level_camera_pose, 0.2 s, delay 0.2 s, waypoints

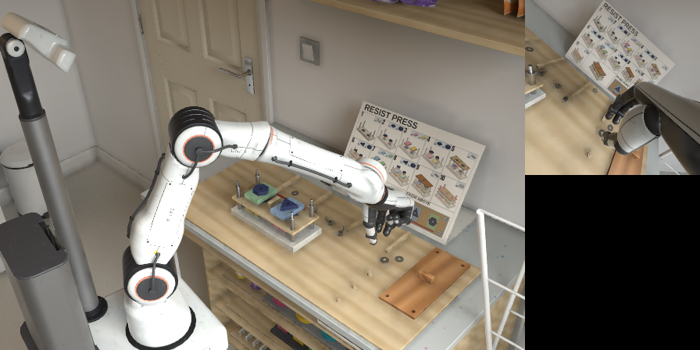R 250 1069 1283, -1 100 0, 62 0 79, 28, tips 21 42 177, 34 91 178, 9 91 177, -14 57 94, -30 56 84. Base. Camera 1185, -3 56 83, 100 5 0
R563767571499600500562500579028t500500500i500500500m500500500r500500500l500500500 B500500500

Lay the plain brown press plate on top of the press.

R575771562500600500566500575028l501500500
